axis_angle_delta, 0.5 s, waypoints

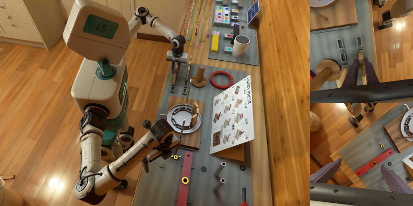R 360 -360 319, 0 0 -100, 79 61 0, 128. L 412 333 130, -1 0 -100, -99 13 1, 21. Base. Camera 365 -685 1178, -5 58 -81, 100 9 0

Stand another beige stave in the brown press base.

right position: 0.0 0.0 0.0
left position: 0.0 0.0 -0.8; rotation: -0.32 -0.94 0.08 0.3; gripper: 2.1
base: 0.0 0.0 0.0
